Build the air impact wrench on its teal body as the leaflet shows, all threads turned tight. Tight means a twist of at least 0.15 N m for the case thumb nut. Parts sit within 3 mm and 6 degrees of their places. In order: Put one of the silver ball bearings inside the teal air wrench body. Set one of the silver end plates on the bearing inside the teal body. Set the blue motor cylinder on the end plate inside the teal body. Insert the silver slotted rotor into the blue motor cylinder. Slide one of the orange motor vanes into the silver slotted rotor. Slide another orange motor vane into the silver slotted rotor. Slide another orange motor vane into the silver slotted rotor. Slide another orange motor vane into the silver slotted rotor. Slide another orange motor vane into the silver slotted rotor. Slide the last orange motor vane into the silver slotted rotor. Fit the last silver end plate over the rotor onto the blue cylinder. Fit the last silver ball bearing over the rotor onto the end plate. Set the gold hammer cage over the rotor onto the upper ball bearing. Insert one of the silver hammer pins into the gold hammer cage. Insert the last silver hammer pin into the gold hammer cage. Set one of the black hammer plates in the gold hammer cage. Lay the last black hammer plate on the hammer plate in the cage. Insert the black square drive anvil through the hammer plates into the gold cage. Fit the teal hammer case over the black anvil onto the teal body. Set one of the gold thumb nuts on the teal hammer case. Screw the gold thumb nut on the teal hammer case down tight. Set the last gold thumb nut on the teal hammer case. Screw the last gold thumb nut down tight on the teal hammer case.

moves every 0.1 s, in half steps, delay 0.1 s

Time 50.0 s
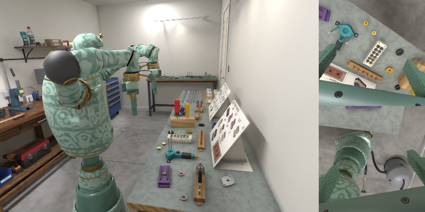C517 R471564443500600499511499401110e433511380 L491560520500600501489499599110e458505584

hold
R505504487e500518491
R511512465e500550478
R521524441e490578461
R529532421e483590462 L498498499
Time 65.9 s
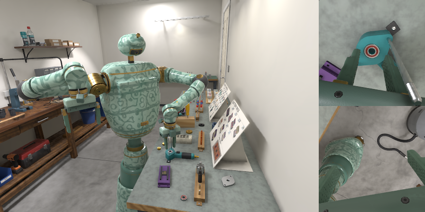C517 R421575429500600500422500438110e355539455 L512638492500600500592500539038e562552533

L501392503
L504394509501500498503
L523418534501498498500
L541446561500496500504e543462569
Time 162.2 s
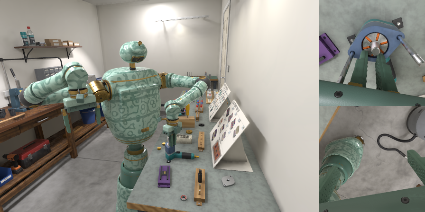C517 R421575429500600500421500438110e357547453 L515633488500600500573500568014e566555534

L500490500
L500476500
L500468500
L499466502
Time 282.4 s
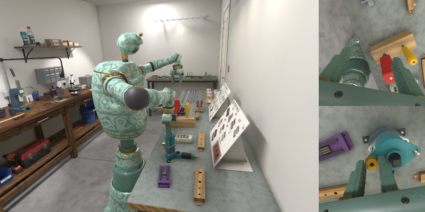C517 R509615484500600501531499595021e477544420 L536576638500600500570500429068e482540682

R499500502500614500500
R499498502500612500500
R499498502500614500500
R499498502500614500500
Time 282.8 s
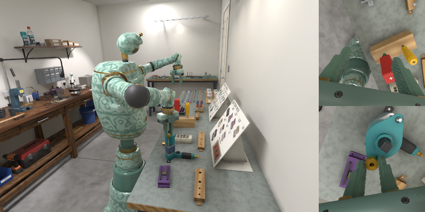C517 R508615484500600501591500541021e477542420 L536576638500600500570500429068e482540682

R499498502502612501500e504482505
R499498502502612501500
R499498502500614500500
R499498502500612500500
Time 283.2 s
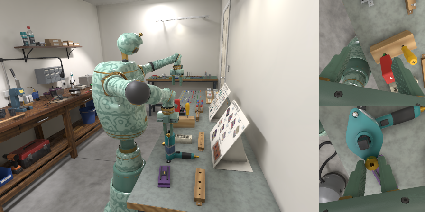C517 R508615484500600500591500460021e478539420 L536576638500600500570500429068e482540682

R501498503502614501500
R501498503502612501500
R501498503502612501500
R501498503500612500500
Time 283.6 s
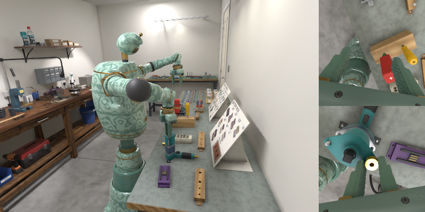C517 R508615484500600500531500405021e479537421 L536576638500600500570500429068e482540682

R501498503500614500500
R501498503501614498500
R501498503501614498500
R501498503502614501500
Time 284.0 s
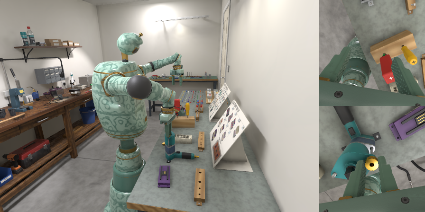C517 R508615484500600500450500413021e480534422 L536576638500600500570500429068e482540682

R501498503502612501500e503480504
R501498503501588498510
R501498503501544498508
R499498502
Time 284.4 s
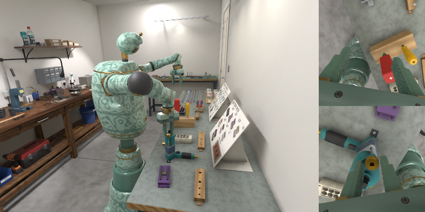C517 R509615484500600500406500465031e480531423 L536576638500600500570500429068e482539682

hold
R498498499500492500500
R500496500500476500500
R500496500500450500500
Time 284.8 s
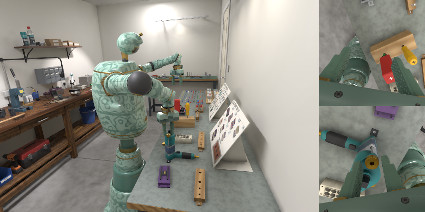C517 R508614484500600501407500463031e480531423 L536576638500600500570500429068e482539682

R500498500500420500500
R498500499500400500500
R498500499498394499500
R498500499498390499500
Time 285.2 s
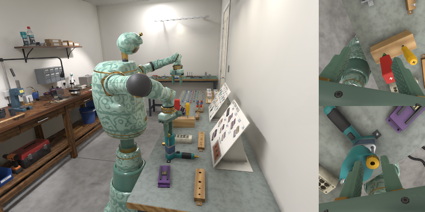C517 R508614484500600501444501417029e480533422 L536576638500600500570500429068e482539682

R500498500500390500500
R500500500500392500500
R500500500500394500500
R498500499500394500500
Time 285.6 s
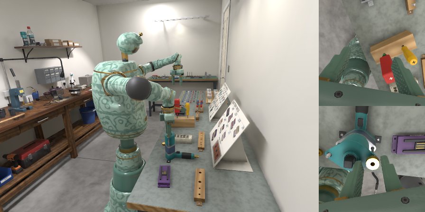C517 R509614484500600501521501402029e479535421 L536576638500600500570500429068e482539682

R500498500500392500500
R498500499500392500500
R500500500500390500500
R500500500500394500500
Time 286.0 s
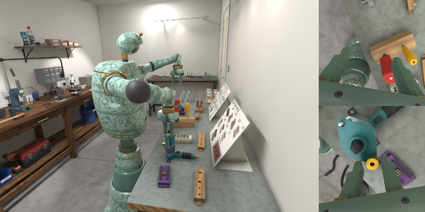C517 R508614484499600501585501447029e478538421 L536576638500600500570500429068e482539682

R500498500501394498500
R498500499501392498500
R498500499498392499500
R500500500498392499500
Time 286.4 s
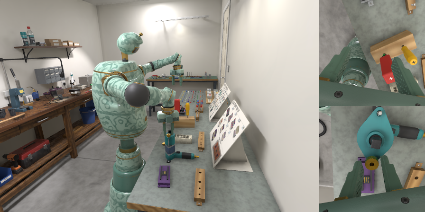C517 R508614484500600501597500524029e477541420 L536576638500600500570500429068e482539682

R500498500500394500500
R498498499500394500500
R498500499500392500500e498508499
R500500500500392500500
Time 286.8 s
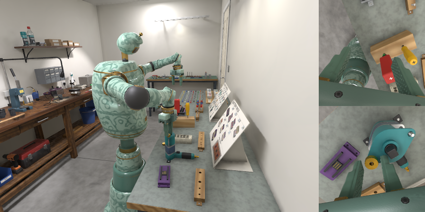C517 R508614484500600500551500586029e477544420 L536576638500600500570500429068e482539682

R500500500500392500500
R500500500500394500500
R498500499500392500500
R500498500500392500500
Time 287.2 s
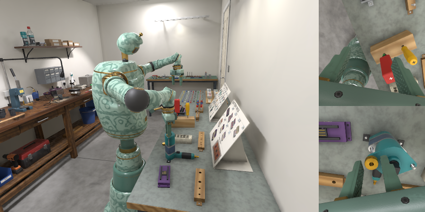C517 R509614484500600500474500597029e477546420 L536576638500600500570500429068e482540682

R500500500500394500500
R500500500500394500500e498508499
R500500500500394500500
R498500499500406500500
